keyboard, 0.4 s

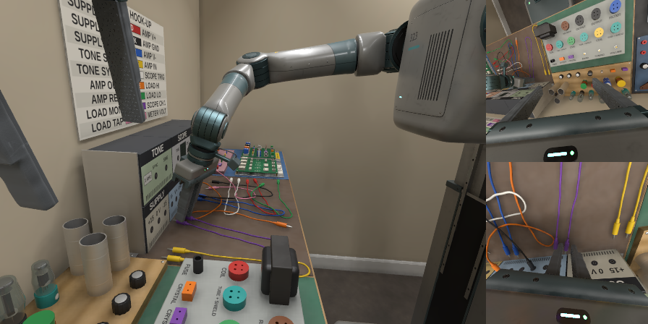R -147 333 633, -28 95 12, -40 0 -92, 21. L -136 54 236, 0 94 33, -16 33 -93, 128. Base. Camera 367, 1 28 96, 100 -3 0

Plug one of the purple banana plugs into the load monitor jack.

R> a2 f11 w1
